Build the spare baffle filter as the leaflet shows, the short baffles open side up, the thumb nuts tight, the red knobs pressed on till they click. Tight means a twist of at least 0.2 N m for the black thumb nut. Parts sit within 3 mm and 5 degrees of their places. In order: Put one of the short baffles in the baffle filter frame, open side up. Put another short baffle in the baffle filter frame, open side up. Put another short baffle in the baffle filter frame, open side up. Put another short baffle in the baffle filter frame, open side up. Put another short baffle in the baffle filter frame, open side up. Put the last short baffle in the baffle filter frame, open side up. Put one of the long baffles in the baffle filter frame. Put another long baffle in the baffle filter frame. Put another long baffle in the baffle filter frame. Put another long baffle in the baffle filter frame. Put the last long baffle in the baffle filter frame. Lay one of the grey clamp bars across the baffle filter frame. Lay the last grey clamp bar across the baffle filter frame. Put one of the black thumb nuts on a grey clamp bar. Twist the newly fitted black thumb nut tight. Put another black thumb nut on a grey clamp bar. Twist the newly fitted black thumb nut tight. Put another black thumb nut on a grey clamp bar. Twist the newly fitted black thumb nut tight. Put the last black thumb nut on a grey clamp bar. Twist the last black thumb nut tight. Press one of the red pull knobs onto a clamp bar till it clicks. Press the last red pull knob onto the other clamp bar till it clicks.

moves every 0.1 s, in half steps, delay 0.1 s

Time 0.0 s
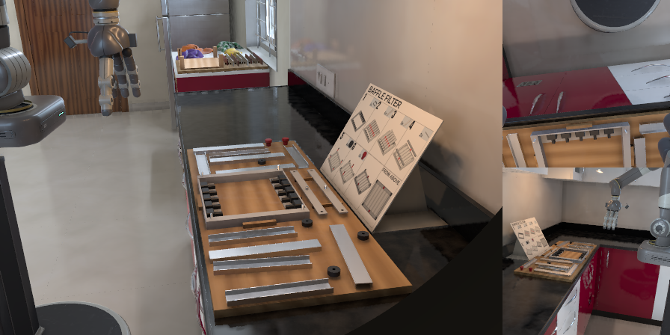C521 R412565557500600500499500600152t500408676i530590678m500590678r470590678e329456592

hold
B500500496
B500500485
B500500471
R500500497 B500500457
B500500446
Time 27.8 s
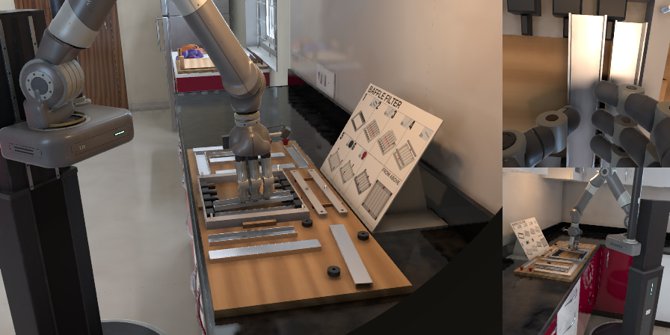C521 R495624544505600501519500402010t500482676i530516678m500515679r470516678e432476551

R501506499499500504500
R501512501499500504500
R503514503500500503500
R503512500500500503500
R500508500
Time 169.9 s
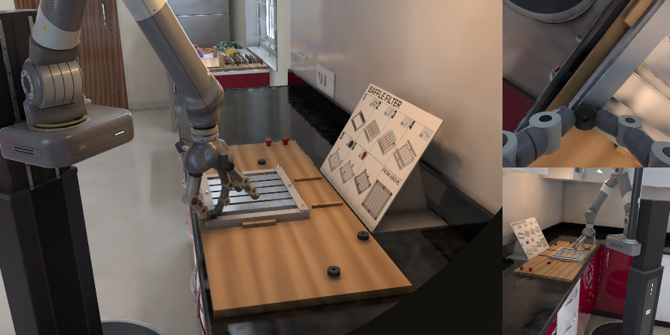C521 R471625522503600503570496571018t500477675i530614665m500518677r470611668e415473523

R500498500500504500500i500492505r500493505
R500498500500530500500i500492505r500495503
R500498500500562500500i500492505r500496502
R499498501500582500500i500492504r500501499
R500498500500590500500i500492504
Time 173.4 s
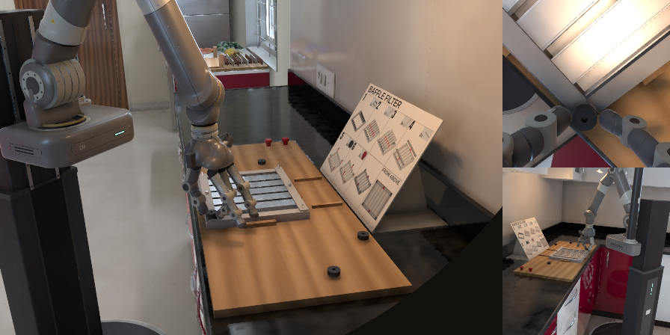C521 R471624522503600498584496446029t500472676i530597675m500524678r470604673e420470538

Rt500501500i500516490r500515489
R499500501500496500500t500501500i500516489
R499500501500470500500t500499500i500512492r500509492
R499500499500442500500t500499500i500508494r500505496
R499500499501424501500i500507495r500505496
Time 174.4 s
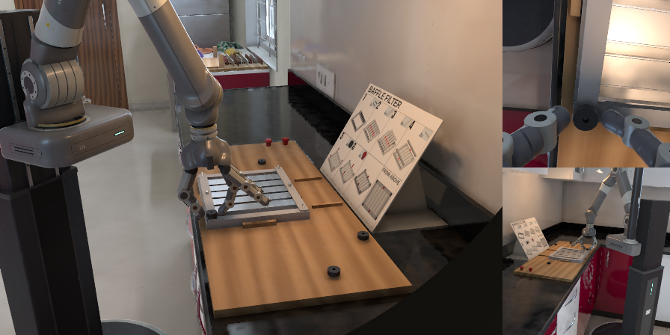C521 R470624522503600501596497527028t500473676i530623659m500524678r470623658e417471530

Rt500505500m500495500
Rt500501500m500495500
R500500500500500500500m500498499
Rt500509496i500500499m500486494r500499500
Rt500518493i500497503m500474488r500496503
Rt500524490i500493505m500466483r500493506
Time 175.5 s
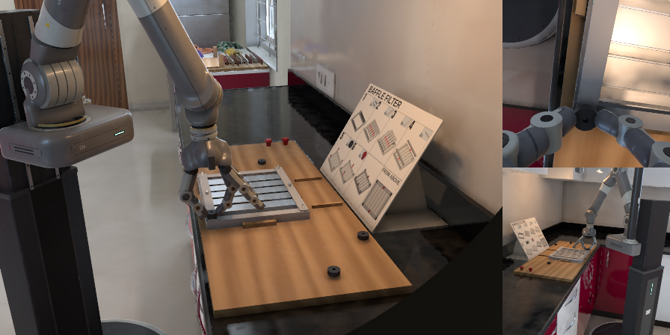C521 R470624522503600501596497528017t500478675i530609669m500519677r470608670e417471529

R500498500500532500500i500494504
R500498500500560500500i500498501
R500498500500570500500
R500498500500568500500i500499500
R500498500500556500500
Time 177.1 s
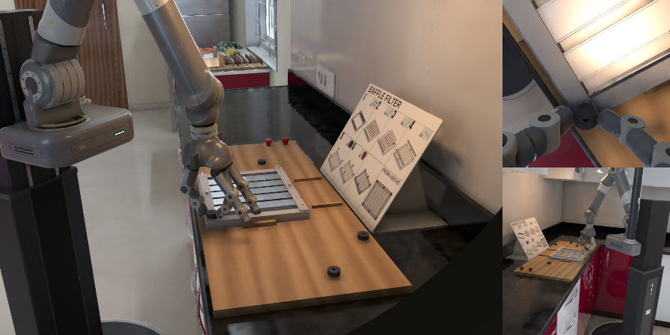C521 R470624522503600499593497462024t500475676i530600675m500522678r470603673e419470536

Ri500503498m500504500r500501500
Ri500505496r500505498
Ri500512493r500515491
Ri500515490
R499498501i500515490r500515488
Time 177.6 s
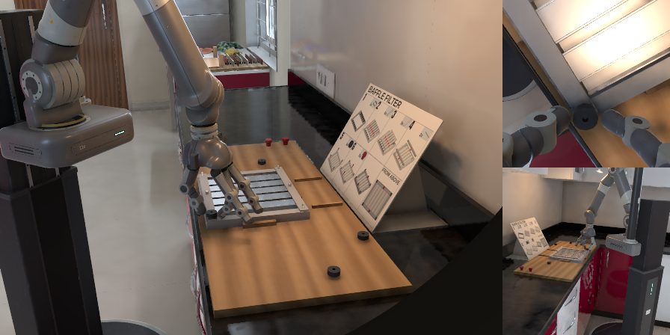C521 R470624522503600499592497462031t500472676i530609670m500526678r470609670e419470536

R499488501i500507494r500511491
R501476499i500507494r500509493
R511462491500492500500i500505496r500509493
R525454480500482500500t500498500i500506495m500502500r500505496
R549462458500464500500i500505496r500504497e492504470
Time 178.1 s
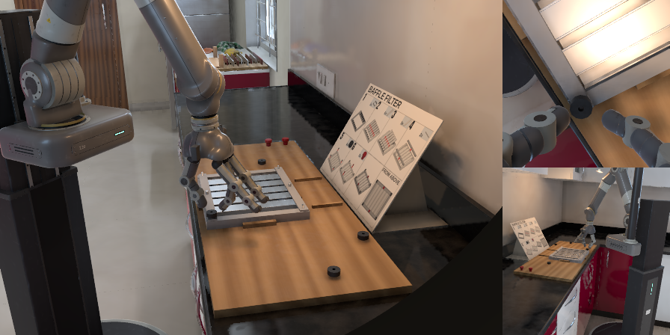C521 R473616520503600499595496468032t500471676i530618663m500526678r470623659e414467537

R570474439500446500500i500505496
R582488427501436501500i500505496
R589496425500434500500i500505496
R589500425500432500500
R589500425500432500500i500502498
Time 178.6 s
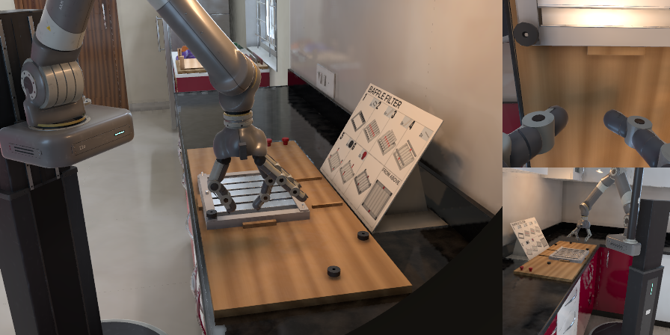C521 R493613503503600501598497520035t500470676i530623658m500528678r470624658e420475525

R591500424500432497500i500502498
R589500422500432497500
R589500425499432499500i500503497
R588502426499432499500
R582504432499438499500
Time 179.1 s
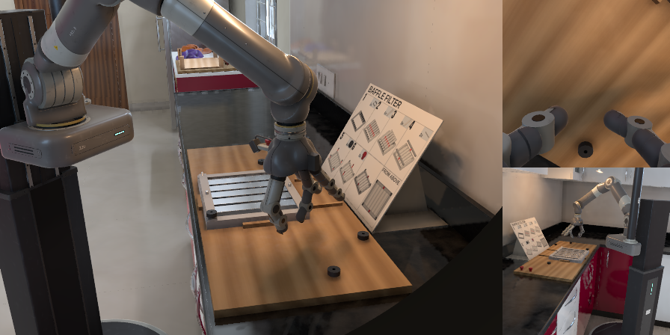C521 R520613480501600504560497580035t500470676i530622659m500528678r470624658e435499505

R574506438500446497500
R560512450499456496500
R546516461497464497500
R531516477499478499500
R515516490499492499500
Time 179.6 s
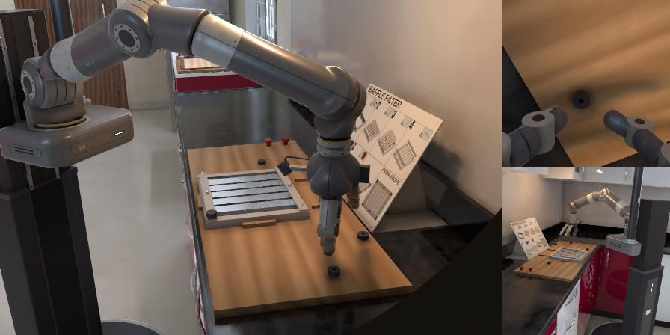C521 R534616469500600504526496596035t500470676i530622659m500528678r470624658e445517502

R503512497
hold
R500500500499500499500
hold
hold
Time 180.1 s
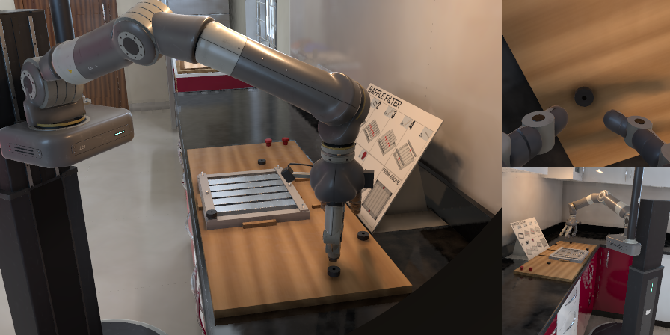C521 R535618468501600504524496597035t500470676i530622659m500528678r470624658e447521502

R500508500
R500522500
R499536499
R499544499
R499540499
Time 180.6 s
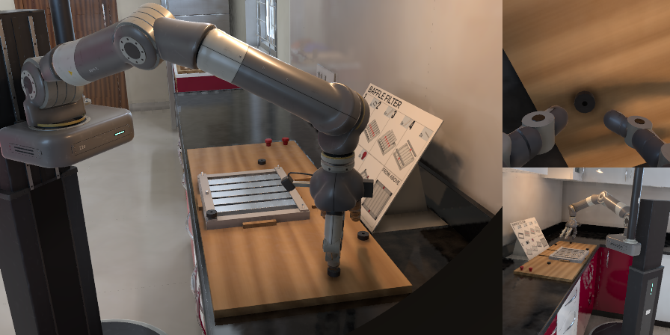C521 R535625467501600504524496597035t500470676i530622659m500528678r470624658e447524501

R500530500
R499520501
R499512501
R500506500
hold
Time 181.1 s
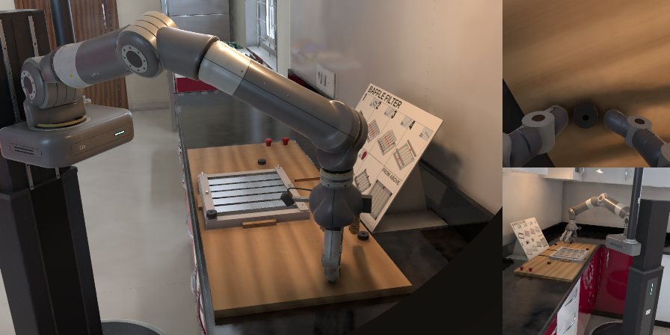C521 R535630468501600504524496597035t500470676i530622659m500528678r470624658e448527500

hold
Rt500502500i500503498m500497500
Rt500505500m500495500
Rm500495500
Rt500505500m500495500
Rt500505500m500495500
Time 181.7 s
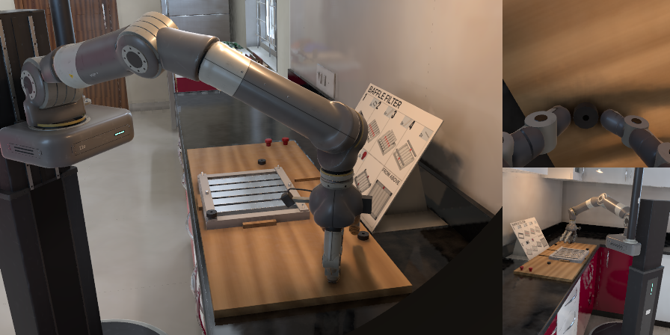C521 R535630468501600503524496597028t500473676i530624657m500524678r470624658e448527500

Rt500505500m500495500
Rt500501500m500498499
Rt500502499i500498502m500494498r500500499
Rt500505498i500493506m500490496r500497503
Rt500507497m500488495r500492506
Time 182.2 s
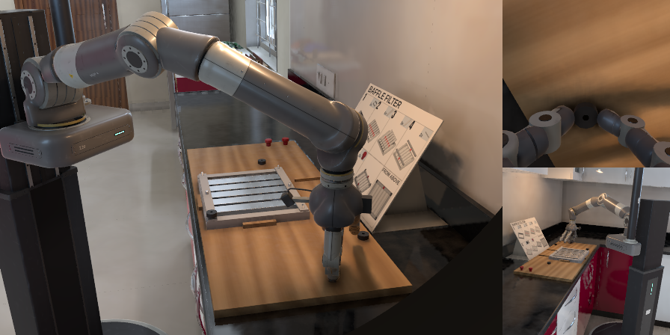C521 R535630468501600503524496597021t500476676i530624658m500521678r470622660e448527500

Ri500492506m500489496r500492507
Rt500508497i500492506r500492506
Ri500492506r500492505
Ri500492505r500492505
Ri500492505m500489497r500492505
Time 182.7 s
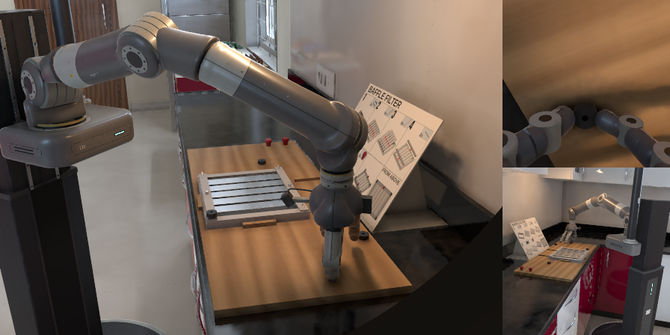C521 R535630468501600503524496597019t500476675i530613666m500519677r470611668e448527500

Ri500492505r500492505
R500492500i500492505r500492504
R500482500i500492505r500495502
R499462501500498500500i500494503r500497501
R499444507r500496502
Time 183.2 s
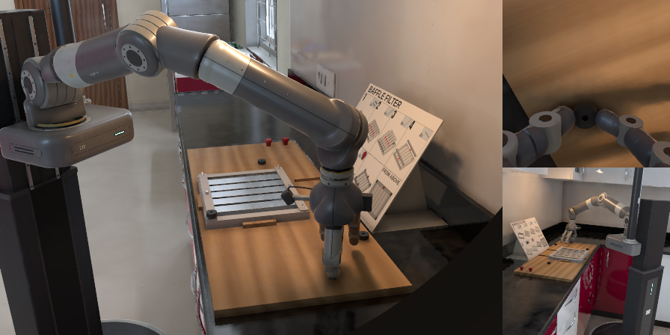C521 R535628468501600503524496597020t500477675i530600674m500520678r470599674e447524501

R496432527500490500500
R492428551500482500500i500498501
R489440581501472501500
R483462604501464501500
R483484615500460503500
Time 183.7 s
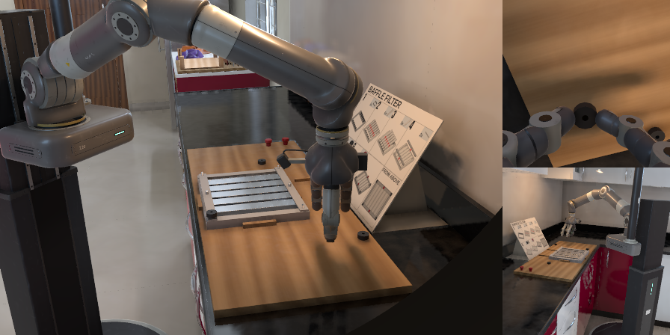C521 R533611481501600504507496600019t500477675i530596676m500519678r470595676e442507506

R484494618501458501500e485456524
R484498618501458501500e488464521
R481500615500458500500
R483500612500460500500
R485502602501464501500
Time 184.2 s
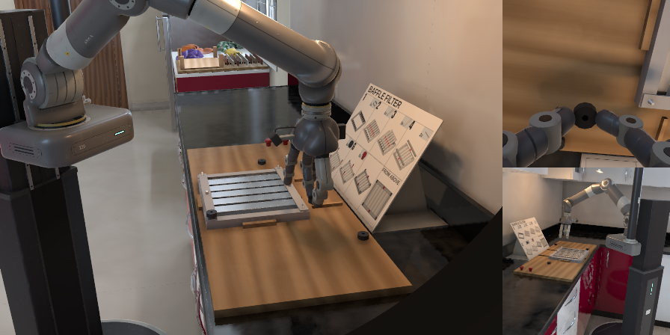C521 R528610511500600503471497596019t500477675i530596676m500519678r470595676e440497512

R487502585501470501500
R490504565501478501500
R494506541501486501500
R497510520501492501500
R499508507
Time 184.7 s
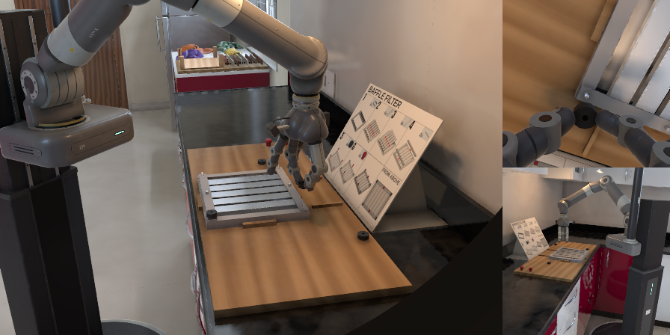C521 R525611532498600503447497585019t500477675i530596676m500519678r470595676e441494518

hold
hold
hold
hold
hold
hold
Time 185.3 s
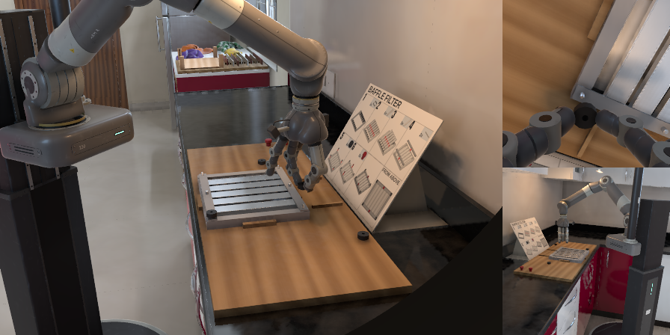C521 R525612533498600503447496585019t500477675i530596676m500519678r470595676e441494518

R499502499
hold
R500500500
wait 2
R501516499
R501530496
R501536496
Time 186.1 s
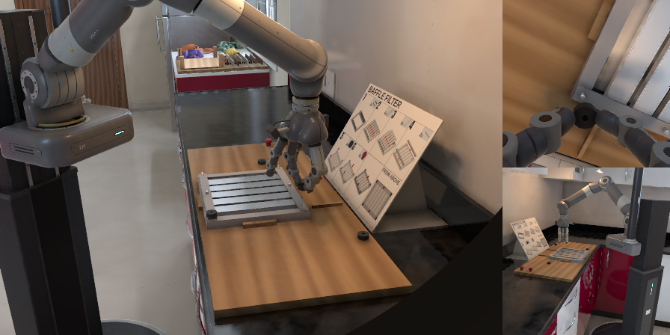C521 R525613532498600503447496585019t500477675i530596676m500519678r470595676e441495518

R501534499
R499528501
R500518500499500499500
R500512500
R500508500
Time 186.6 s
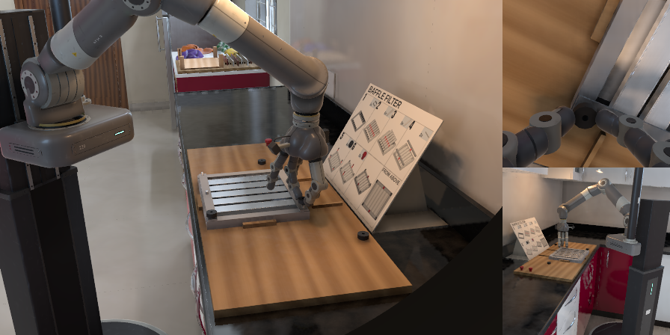C521 R525621532498600503447496585019t500477675i530596676m500519678r470595676e444499517

R499506499
R499504499
hold
hold
R501502499500536500500t500510497m500484494
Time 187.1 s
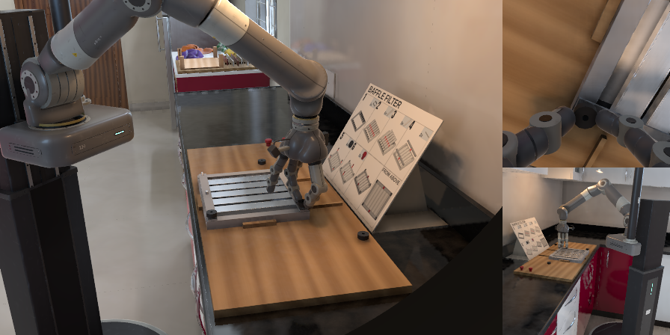C521 R525623532498600503447497585019t500477675i530596676m500520678r470595676e444500517

R501500499500576500500i500499500m500483493
R501500499500592500500t500511497
R501500499500598500500
R501500499500602500500
R500502500499604499500
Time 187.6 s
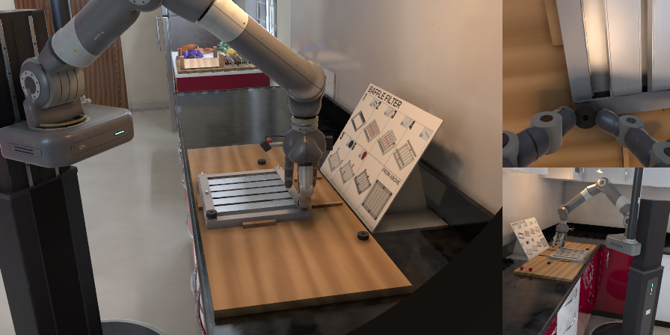C521 R525623532500600503519497598019t500478675i530594676m500520678r470595676e445496523

R500500500499604499500
R501500499501604499500
R501500499501604499500
R501500499500604500500
R501500499500606500500
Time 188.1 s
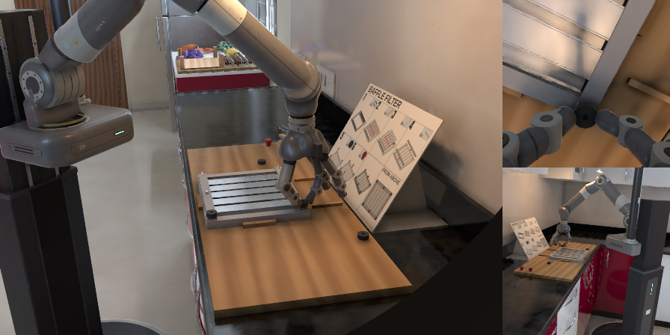C521 R525623532503600502589496545019t500477676i530595676m500519678r470595676e445492531

R501500499500606500500
R501500499500604500500
R501500499499608499500
R501500499499610499500
R501500499500610500500
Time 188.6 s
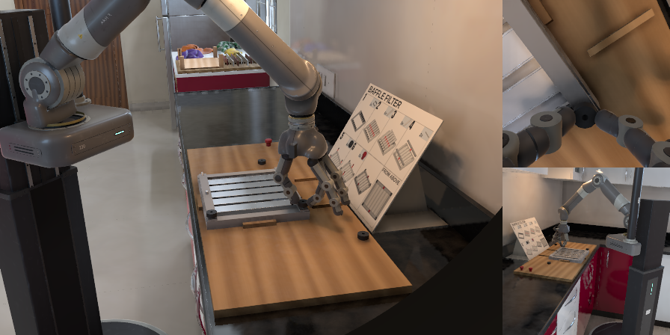C521 R525623531503600498579497438018t500477676i530595676m500519678r470595676e448491546

R501502499500610500500
R501502499499608499500e509508537
R501500499499608499500
R501500499500610500500
R501500499500610500500
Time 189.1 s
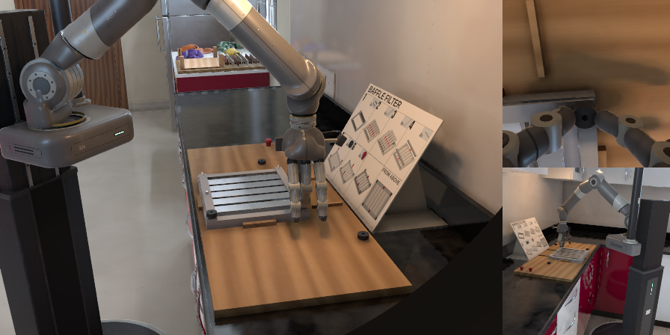C521 R525623532500600497496497400018t500477676i530595676m500519678r470595676e450492554

R501502499499610501500
R501502499499610501500
R501500499500610500500
R501500499500604500500
R501500499500590500500
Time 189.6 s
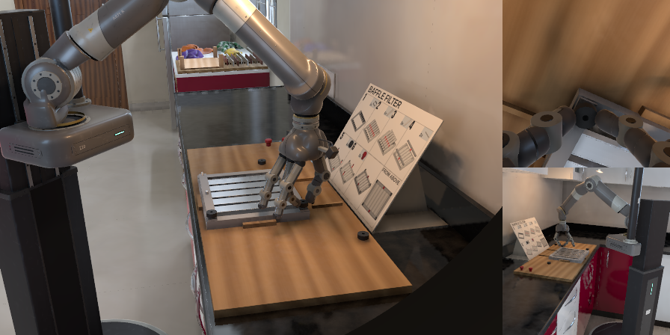C521 R525623532497600499407497464018t500477676i530595676m500519678r470595676e454497567

R501502499499566501500t500506498m500491497
R500502500499536501500t500501500m500499500
R500500500500512500500t500498500m500501500
Rt500496500m500501499
Rt500495500m500502499
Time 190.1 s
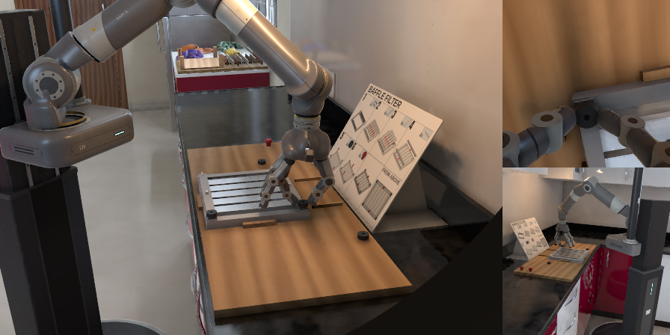C521 R525623532497600501400497506022t500477676i530595676m500522678r470595676e454499570

Rt500495500i500507497m500504500r500507497
Rt500497500i500517491m500504500r500517491
R500500500500482500500i500520488r500517490
R500500500500446500500i500519487r500514491
R499500499500414500500i500514489r500511492
